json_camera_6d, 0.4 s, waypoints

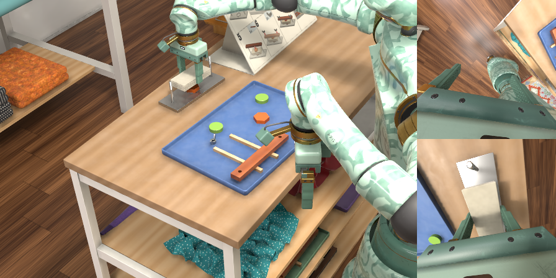R -53 -191 1953, 6 79 61, -76 -36 55, 57. L 196 88 1306, 7 79 61, 8 -61 79, 110. Base. Camera 1098, -6 -79 -61
{"right": {"position": [-0.053, -0.191, 1.953], "rotation": [-0.653, 0.490, -0.578, -0.755, -0.363, 0.546], "gripper": 0.057}, "left": {"position": [0.196, 0.088, 1.306], "rotation": [-0.995, 0.005, 0.100, 0.076, -0.614, 0.785], "gripper": 0.110}, "base": [0.000, 0.000, 0.000]}

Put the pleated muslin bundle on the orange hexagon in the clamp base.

{"right": {"position": [-0.052, -0.173, 1.967], "rotation": [-0.655, 0.488, -0.577, -0.754, -0.367, 0.545], "gripper": 0.046}, "left": {"position": [0.196, 0.088, 1.306], "rotation": [-0.995, 0.005, 0.100, 0.076, -0.614, 0.785], "gripper": 0.110}, "base": [0.000, 0.000, 0.000]}
